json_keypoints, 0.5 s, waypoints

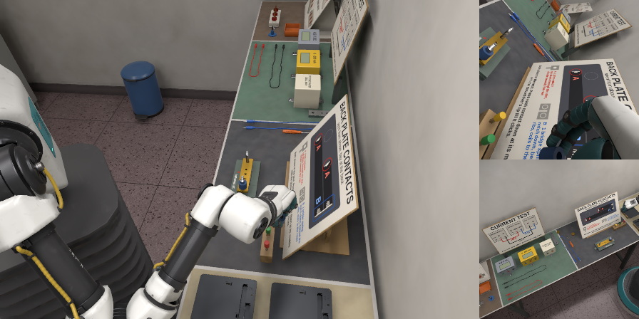R 476 -284 182, 33 -8 -94, 68 71 18, 14, tips 15 31 124, 24 60 125, 6 59 125, -10 43 56, -22 42 51. Base. Camera 189 -686 877, 30 64 -71, 88 -47 -5
{"arm": {"points": [435.7, -274.2, 295.1, 464.2, -296.1, 179.3, 487.2, -272.0, 185.4], "thumb": [15.0, 30.9, 124.2], "index": [24.3, 60.5, 124.9], "middle": [6.3, 59.0, 125.0], "ring": [-10.3, 43.2, 56.1], "little": [-22.1, 41.9, 50.6]}, "base": [0.0, 0.0, 0.000]}

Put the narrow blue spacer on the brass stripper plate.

{"arm": {"points": [426.3, -232.3, 305.8, 459.3, -245.3, 190.7, 471.9, -230.2, 194.4], "thumb": [15.7, 44.9, 120.2], "index": [23.2, 55.9, 123.4], "middle": [6.1, 51.5, 121.6], "ring": [-10.7, 42.7, 55.8], "little": [-21.5, 41.5, 51.0]}, "base": [-0.1, -0.1, 0.000]}
